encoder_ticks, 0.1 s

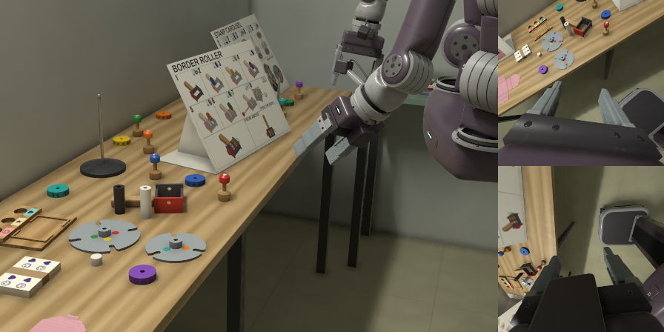R joints 14 -4 13 138 16 27 56, 311 -221 240, 15 9 -99, -98 -11 -16, 83. L joints 41 0 27 133 90 36 2, 367 281 234, 60 -26 -75, -69 -64 -33, 70. Torso joints 695. Base. Camera 325 1414 643, 13 -92 -36, -99 -15 2
2203,2002,2197,3618,2226,2353,2683,83,2516,2044,2351,3561,3071,2463,2071,70,695,0,0,2048

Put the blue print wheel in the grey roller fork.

2155,1993,2202,3625,2201,2330,2647,80,2476,2060,2330,3551,2997,2442,2076,66,695,0,0,2048
